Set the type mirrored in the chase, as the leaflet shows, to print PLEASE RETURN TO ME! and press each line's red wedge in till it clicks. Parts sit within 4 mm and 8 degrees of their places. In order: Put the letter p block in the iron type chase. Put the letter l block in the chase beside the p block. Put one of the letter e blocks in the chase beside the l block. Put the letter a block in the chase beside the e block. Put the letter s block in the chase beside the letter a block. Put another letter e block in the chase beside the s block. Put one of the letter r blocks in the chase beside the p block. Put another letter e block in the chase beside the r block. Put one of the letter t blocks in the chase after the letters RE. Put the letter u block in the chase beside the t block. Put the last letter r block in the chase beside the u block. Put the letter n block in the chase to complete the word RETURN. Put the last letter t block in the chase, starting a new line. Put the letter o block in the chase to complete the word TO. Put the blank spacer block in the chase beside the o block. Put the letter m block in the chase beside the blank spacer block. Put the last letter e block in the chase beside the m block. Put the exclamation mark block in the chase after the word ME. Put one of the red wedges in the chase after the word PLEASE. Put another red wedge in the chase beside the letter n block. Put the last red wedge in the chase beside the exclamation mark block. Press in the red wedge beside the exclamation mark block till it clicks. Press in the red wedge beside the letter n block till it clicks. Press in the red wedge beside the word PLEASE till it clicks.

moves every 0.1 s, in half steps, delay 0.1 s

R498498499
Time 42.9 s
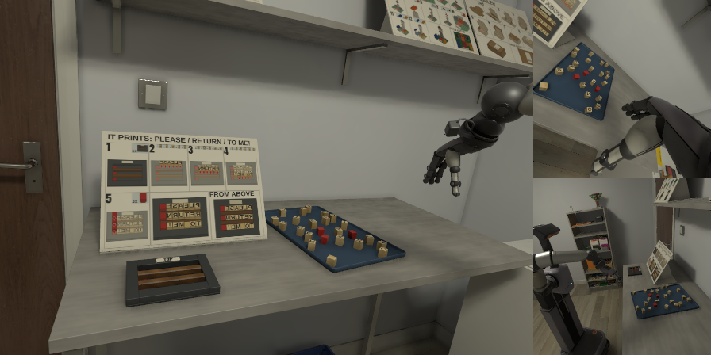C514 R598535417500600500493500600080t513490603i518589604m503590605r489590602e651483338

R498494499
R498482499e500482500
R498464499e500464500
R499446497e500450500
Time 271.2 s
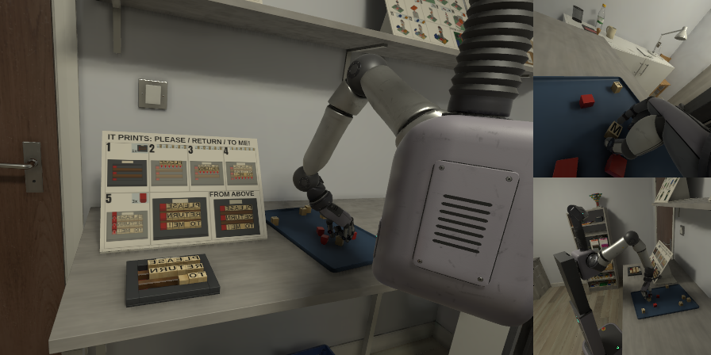C514 R562589461517594530587500450016t512519604i513560605m506537562r492534556e555481437

Ri500496500
Rt500504500i500496500
Rt500503500i500496500
Rt500503500i500496500
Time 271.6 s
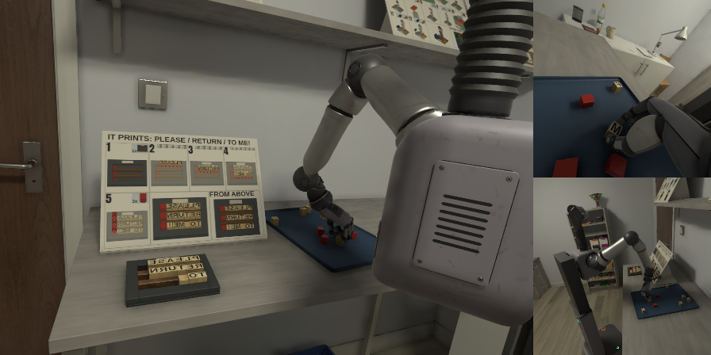C514 R562589461517594530587500450009t512524604i513555605m506537562r492534556e555481437

Rt500499500i500499500
Rt501504499i501496499r500500499
Rt501508497i501492497m500500497r500500497
Rt501511497i501490497
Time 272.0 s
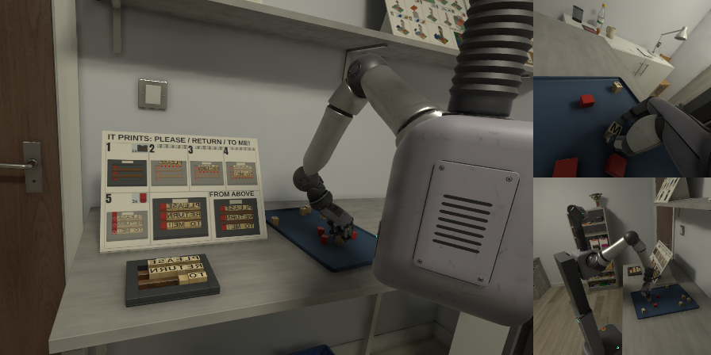C514 R562589461517594530587500450008t513524604i513553605m506537562r492534555e555481437

R499496497
R499488497t501510497i502490497m500500497r500500498
R501478498r500500498
R501466498m500500497r500500498
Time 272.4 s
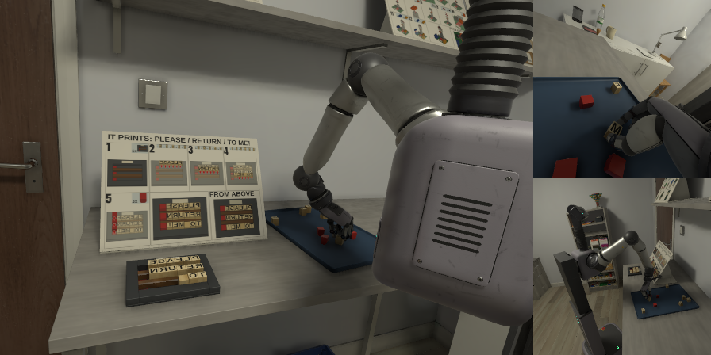C514 R562587461517594530587500450007t513525604i513553605m506537558r492534552e556480437

R497456494500504500500m500500497r500500498
R484450471497520501500
R467450443496540503500m500500498r500500498
R447458417495558504500
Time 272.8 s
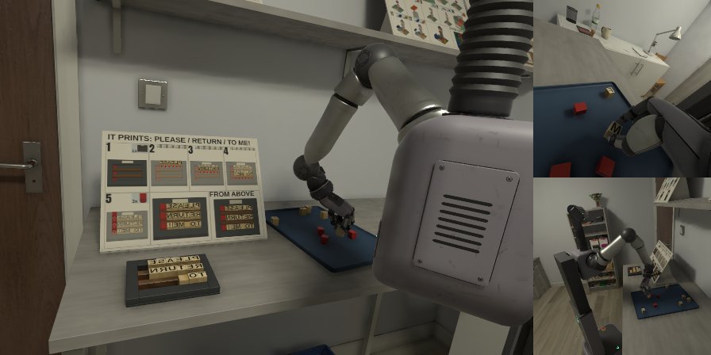C514 R558578455520594526578501438007t513525604i513553605m506537555r492534549e559475434

R430470403494572506500m500501498r500501498
R416480395494580506500
R406486397494582506500
R397488401494584506500
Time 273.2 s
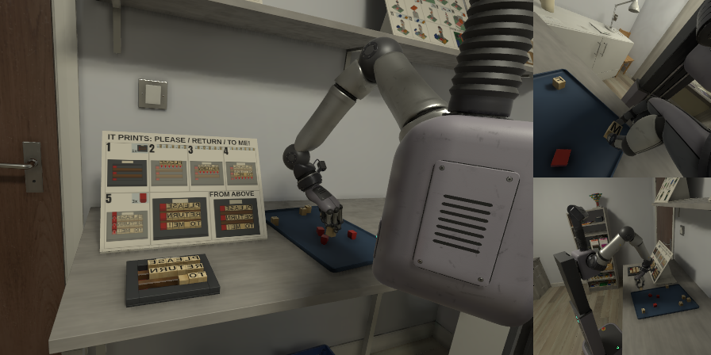C514 R544574437526596513541501409007t513525604i513553605m506538553r492535548e559473433

R390490404496584507500t501510498r500501499
R384494412496584507500e487506500
R381494417496584507500e483504498
R378496427499584506500
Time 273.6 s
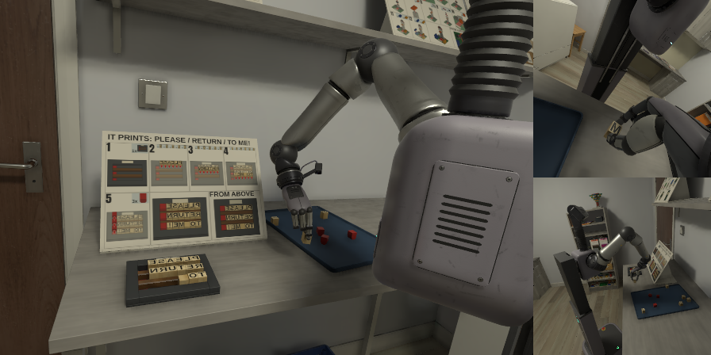C514 R526573423525597500498500400007t513525604i513553605m506538553r492536547e556474432

R377498433499586506500
R377498442499586506500
R378500448499586506500
R381500456499584506500
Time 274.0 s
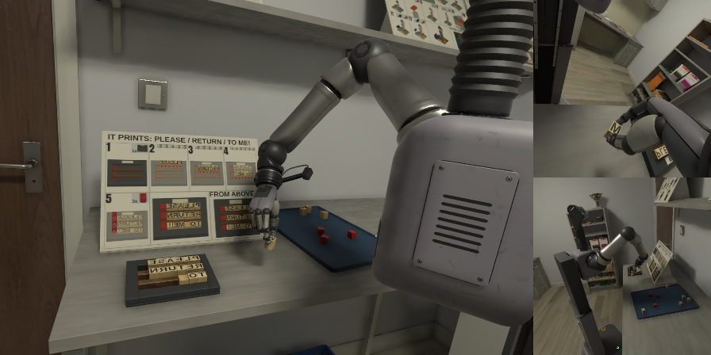C514 R504573412519597488449499414007t513525604i513553605m506538553r492536547e553475432

R385502461499584506500
R391502466497584505500
R397502472497586505500
R403504477497586505500
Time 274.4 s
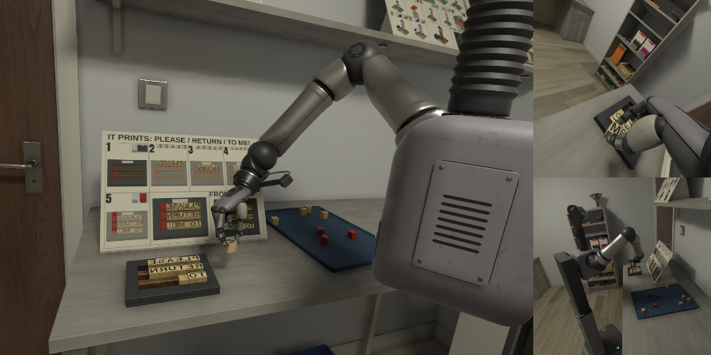C514 R482573405506598479410496456007t513525604i513553605m506538553r492536547e549477431

R411504479500584504500
R424506481498582504500
R434506483497580505500e493562535
R444506486496580507500
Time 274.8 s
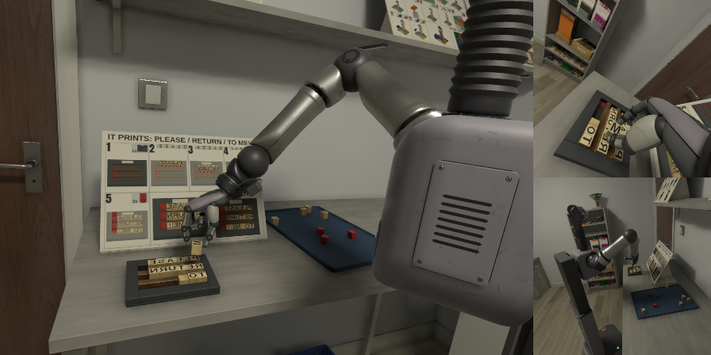C514 R469574402495597477400494497007t513525604i513553605m506538553r492536547e545483434

R455506487498578508500
R465506485498580508500
R472508480497580510500
R483510473498580512500
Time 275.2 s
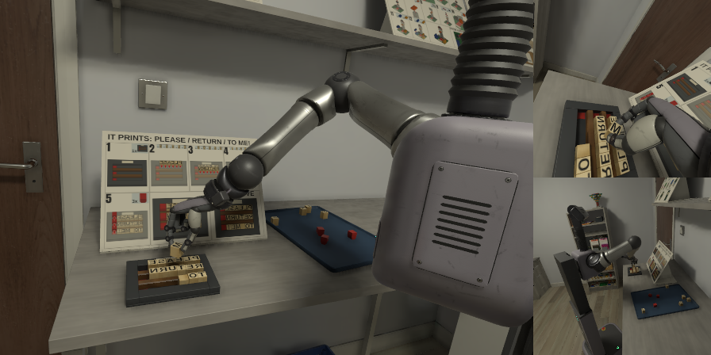C514 R461576400479596482414490550007t513525604i513553605m506538553r492536547e540494437

R494512469500580513500
R506512467500576513500
R515512465500570513500
R518514467501560512500e441538454
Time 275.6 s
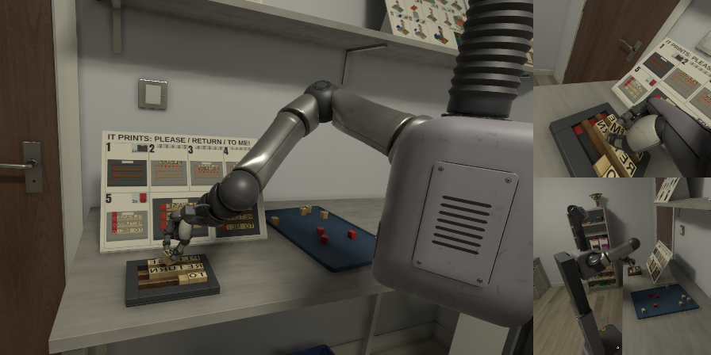C514 R462578394466594494446485583007t513525604i513553605m506538553r492536547e528500429

R519516469501548510500
R514514478502530505500
R508508489
R505504496502506501500
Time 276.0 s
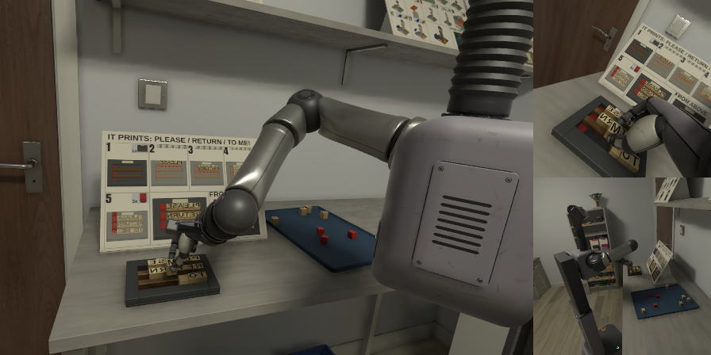C514 R464580391462593501462483591007t513525604i513553605m506538553r492536547e522505424

hold
hold
R500498500
hold
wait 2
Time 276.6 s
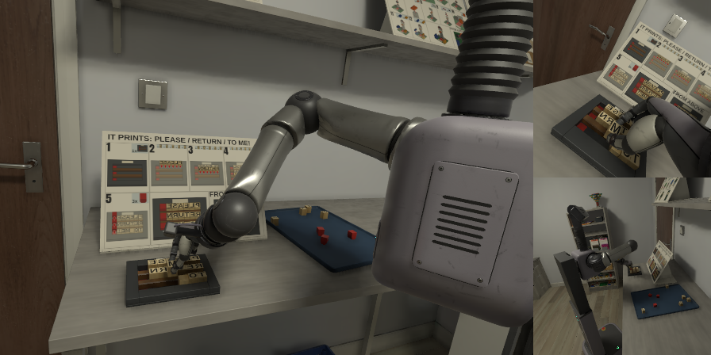C514 R464581391462592502462483591007t513525604i513553605m506538553r492536547e522505424

R500506500500504500500
R500514500502506501500
R500520500
R501520498
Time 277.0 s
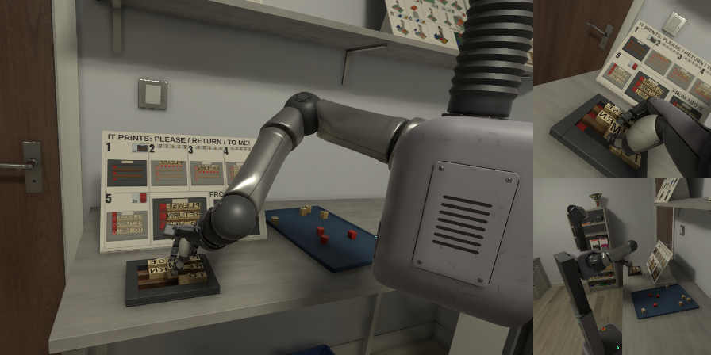C514 R464583392462592503465482592007t513525604i513553605m506538553r492536547e521506423

R501518498500502500500
R501512498t502510497i501491498r499501500
R502510496496500498500
R502508496493500496500
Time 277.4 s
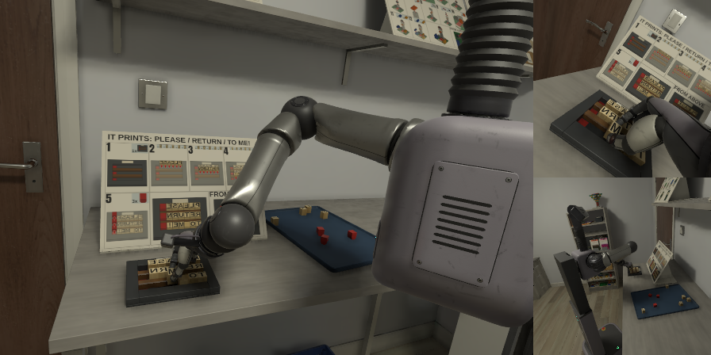C514 R464585392462593503465483592007t513526604i513553605m506538553r491536547e520508422

R502510501483500493500
R502512505478500490500
R502512508478500490500
R502510505483500493500
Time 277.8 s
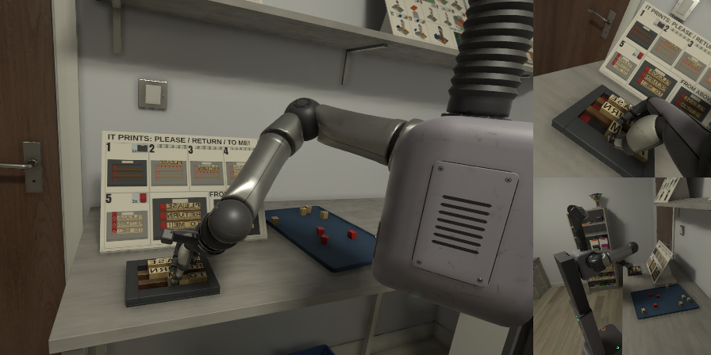C514 R464588392467594492465496594007t514526604i513554606m506538553r491537547e523509426

R501506503490500497500
hold
hold
hold
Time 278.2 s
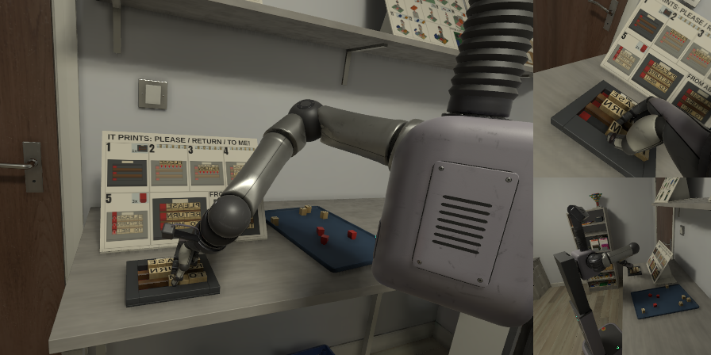C514 R464589393468594489465499594007t514526604i513554606m506538553r491537547e524509428

hold
hold
R501500498
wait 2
Rt500505499i500495499
Rt499500500i500499500
Rt500498500i500501500
Rt500497500i500503500
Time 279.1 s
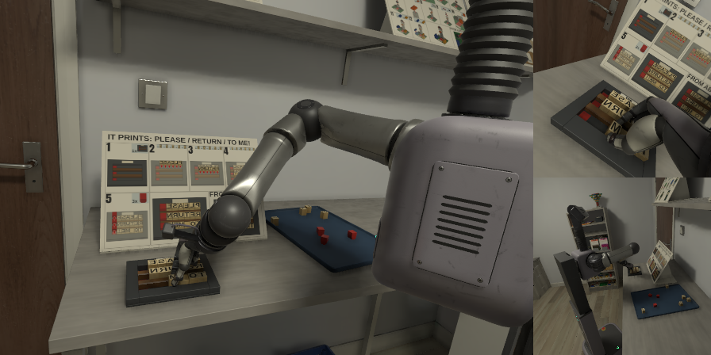C514 R465589393468594489465499594009t514525604i513555606m506538553r491537547e524509428

Rt500496500i500504500
Rt500496500
Rt500495500i500503500
Ri500503500
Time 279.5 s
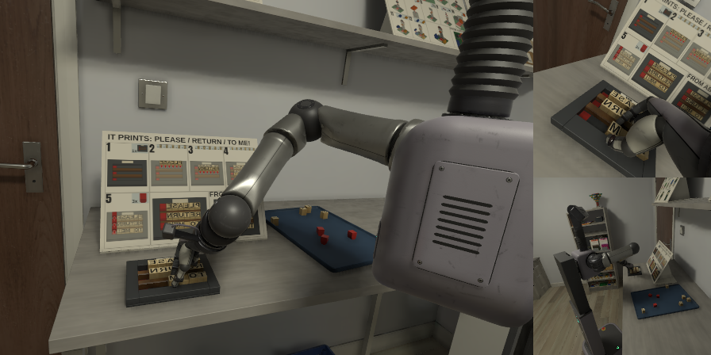C514 R465589393468594489465499594013t514522604i513557606m506538553r491537547e524509428

Rt500497500i500504500
hold
Ri500504500
R501500498t500500501i500504500
